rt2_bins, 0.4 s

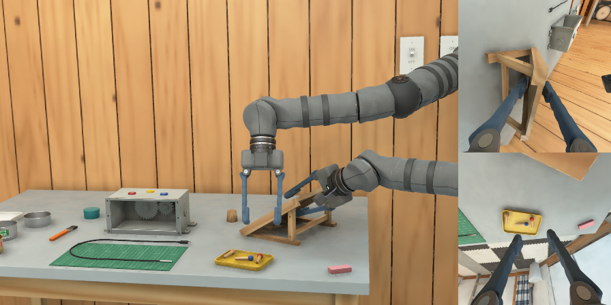R 743 -223 103, 19 31 -93, -86 52 0, 56. L 592 -329 96, 32 -83 -46, 24 -40 88, 35. Camera 1393 1116 535, -39 -90 -18, -92 40 -3

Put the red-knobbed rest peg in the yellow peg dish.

0 126 126 145 127 128 128 132 125 132 131 128 128 128 160
